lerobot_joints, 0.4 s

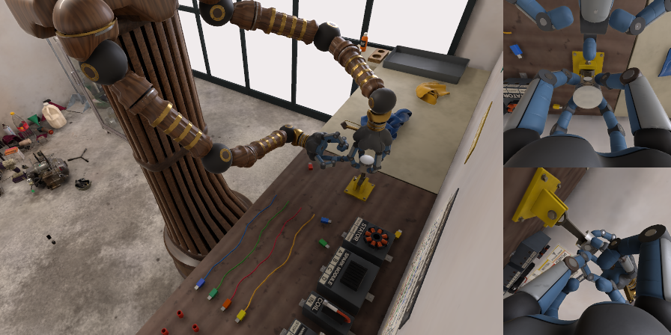R joints -18 38 -83 65 -52 -87 106, 661 275 147, 100 1 -1, 1 0 100, 16, tips 0 -1 179, 34 0 132, 0 34 132, -34 0 132. L joints 46 71 -94 87 71 -85 0, 737 274 156, 0 0 -100, -74 67 0, 47, tips 0 33 178, 32 0 178, 0 -33 178, -34 1 178. Torso joints 486. Base. Camera 945 -613 1016, -47 52 -71, 79 61 -8
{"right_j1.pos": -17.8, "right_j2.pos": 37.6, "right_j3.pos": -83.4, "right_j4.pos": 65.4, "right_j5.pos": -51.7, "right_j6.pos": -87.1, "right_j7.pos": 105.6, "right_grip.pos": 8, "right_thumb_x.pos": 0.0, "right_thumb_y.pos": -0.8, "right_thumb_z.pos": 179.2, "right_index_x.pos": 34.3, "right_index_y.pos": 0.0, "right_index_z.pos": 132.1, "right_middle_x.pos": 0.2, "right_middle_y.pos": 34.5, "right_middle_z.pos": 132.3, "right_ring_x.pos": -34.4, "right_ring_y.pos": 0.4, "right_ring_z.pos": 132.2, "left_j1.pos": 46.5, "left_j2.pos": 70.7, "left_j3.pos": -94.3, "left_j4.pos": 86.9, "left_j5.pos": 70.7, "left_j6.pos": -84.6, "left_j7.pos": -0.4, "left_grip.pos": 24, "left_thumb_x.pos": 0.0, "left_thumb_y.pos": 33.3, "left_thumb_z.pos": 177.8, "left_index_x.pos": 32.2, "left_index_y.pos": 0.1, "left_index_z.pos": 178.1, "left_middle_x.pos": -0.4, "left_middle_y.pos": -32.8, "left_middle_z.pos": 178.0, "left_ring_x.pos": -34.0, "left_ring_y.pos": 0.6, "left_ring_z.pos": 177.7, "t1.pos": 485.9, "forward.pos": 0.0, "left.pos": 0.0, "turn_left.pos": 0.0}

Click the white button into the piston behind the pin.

{"right_j1.pos": -9.0, "right_j2.pos": 34.2, "right_j3.pos": -84.5, "right_j4.pos": 80.6, "right_j5.pos": -46.8, "right_j6.pos": -88.0, "right_j7.pos": 94.8, "right_grip.pos": 8, "right_thumb_x.pos": 0.0, "right_thumb_y.pos": 0.4, "right_thumb_z.pos": 178.4, "right_index_x.pos": 34.2, "right_index_y.pos": 0.0, "right_index_z.pos": 132.7, "right_middle_x.pos": 0.2, "right_middle_y.pos": 34.6, "right_middle_z.pos": 132.2, "right_ring_x.pos": -34.0, "right_ring_y.pos": 0.4, "right_ring_z.pos": 132.8, "left_j1.pos": 46.5, "left_j2.pos": 70.7, "left_j3.pos": -94.3, "left_j4.pos": 87.0, "left_j5.pos": 70.7, "left_j6.pos": -84.6, "left_j7.pos": -0.3, "left_grip.pos": 26, "left_thumb_x.pos": 0.0, "left_thumb_y.pos": 35.6, "left_thumb_z.pos": 177.8, "left_index_x.pos": 35.1, "left_index_y.pos": 0.3, "left_index_z.pos": 178.1, "left_middle_x.pos": -0.4, "left_middle_y.pos": -35.7, "left_middle_z.pos": 178.2, "left_ring_x.pos": -36.3, "left_ring_y.pos": 0.5, "left_ring_z.pos": 178.0, "t1.pos": 485.4, "forward.pos": 0.0, "left.pos": 0.0, "turn_left.pos": 0.0}
